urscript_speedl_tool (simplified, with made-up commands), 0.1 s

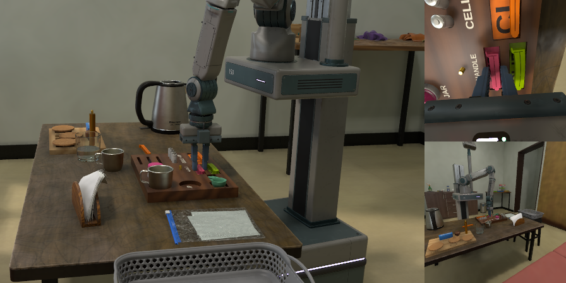R -19 470 1501, 0 100 -1, 97 0 26, 18. Base. Camera 512, 1 26 97, 100 -4 0

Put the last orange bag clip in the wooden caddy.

speedl(in_tool([0.107, -0.054, -0.101, 0.00, 0.00, 0.00]), a=5)
rq_move(214)
set_base([0.000, 0.000, 0.00])
